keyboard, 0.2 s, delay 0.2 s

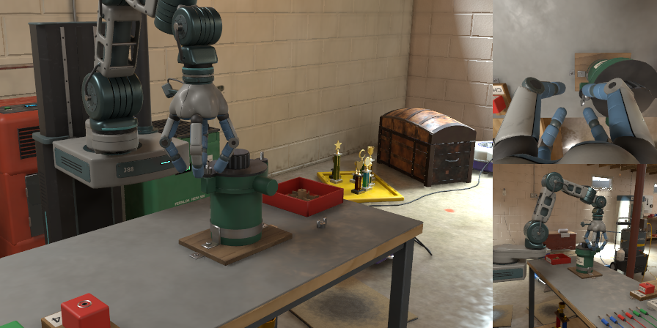R -89 291 1053, 0 100 0, 100 0 -2, 53, tips 0 -36 157, 31 0 156, 0 36 158, -36 0 158. Base. Camera 486, 0 27 96, 100 0 0

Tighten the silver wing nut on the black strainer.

> a1 f1 w4 index 1 0 -1
